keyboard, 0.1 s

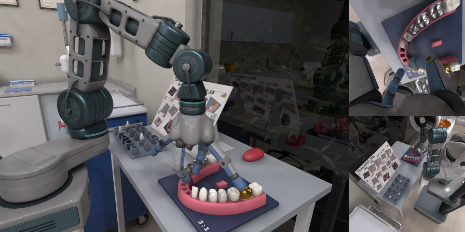R 42 290 455, 1 100 0, 79 -1 -61, 160, tips 0 -126 136, 22 0 157, 0 125 137, -22 0 158. Base. Camera 383, 0 30 96, 100 0 0

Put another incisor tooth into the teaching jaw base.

> a9 w19 e2
